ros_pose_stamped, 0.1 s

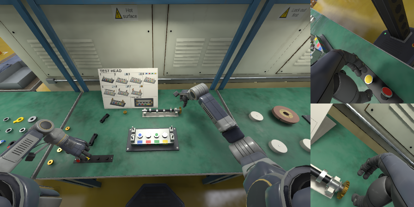R 624 -200 125, 0 0 -100, 100 2 0, 40, tips 15 19 124, 24 74 126, 6 74 125, -10 40 66, -21 39 60. L 312 388 53, 0 -1 -100, 34 94 -1, 36, tips 15 -21 124, 24 -72 126, 6 -72 125, -10 -40 66, -21 -39 59. Base. Camera 112 0 710, 66 -1 -75, -2 -100 0
right_pose: {position: {x: 0.6245, y: -0.2001, z: 0.1246}, orientation: {x: -0.699, y: -0.716, z: -0.001, w: 0.001}}
right_gripper: {position: 0.0399}
right_thumb: {thumb_x: 0.0149, thumb_y: 0.0193, thumb_z: 0.1241}
right_index: {index_x: 0.0237, index_y: 0.0741, index_z: 0.1257}
right_middle: {middle_x: 0.0064, middle_y: 0.0742, middle_z: 0.1249}
right_ring: {ring_x: -0.0095, ring_y: 0.0400, ring_z: 0.0659}
right_little: {little_x: -0.0211, little_y: 0.0388, little_z: 0.0596}
left_pose: {position: {x: 0.3122, y: 0.3885, z: 0.0531}, orientation: {x: 0.171, y: 0.985, z: -0.003, w: 0.001}}
left_gripper: {position: 0.0361}
left_thumb: {thumb_x: 0.0148, thumb_y: -0.0212, thumb_z: 0.1242}
left_index: {index_x: 0.0241, index_y: -0.0722, index_z: 0.1257}
left_middle: {middle_x: 0.0058, middle_y: -0.0723, middle_z: 0.1252}
left_ring: {ring_x: -0.0098, ring_y: -0.0401, ring_z: 0.0659}
left_little: {little_x: -0.0213, little_y: -0.0388, little_z: 0.0592}
base: {forward: 0.0000, left: 0.0000, turn_left: 0.000}

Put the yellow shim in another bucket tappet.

right_pose: {position: {x: 0.6244, y: -0.2003, z: 0.1246}, orientation: {x: -0.699, y: -0.716, z: -0.001, w: 0.002}}
right_thumb: {thumb_x: 0.0149, thumb_y: 0.0185, thumb_z: 0.1247}
right_index: {index_x: 0.0236, index_y: 0.0741, index_z: 0.1257}
right_middle: {middle_x: 0.0065, middle_y: 0.0743, middle_z: 0.1248}
right_ring: {ring_x: -0.0096, ring_y: 0.0400, ring_z: 0.0655}
right_little: {little_x: -0.0209, little_y: 0.0387, little_z: 0.0597}
left_pose: {position: {x: 0.3120, y: 0.3882, z: 0.0540}, orientation: {x: 0.171, y: 0.985, z: 0.000, w: 0.000}}
left_gripper: {position: 0.0363}
left_index: {index_x: 0.0241, index_y: -0.0723, index_z: 0.1257}
left_middle: {middle_x: 0.0058, middle_y: -0.0724, middle_z: 0.1251}
left_ring: {ring_x: -0.0099, ring_y: -0.0401, ring_z: 0.0661}
left_little: {little_x: -0.0210, little_y: -0.0389, little_z: 0.0592}
base: {forward: 0.0000, left: -0.0001, turn_left: 0.000}
